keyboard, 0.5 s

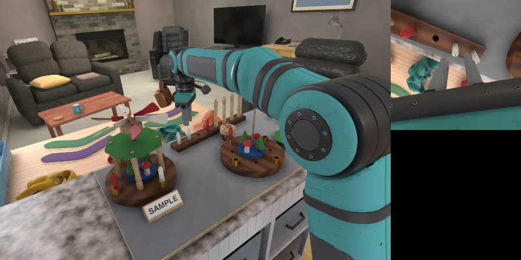R -50 373 762, 0 100 0, -27 0 -96, 29. Camera 1350, -3 48 88, 100 5 0

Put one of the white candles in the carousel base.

> f40 w1
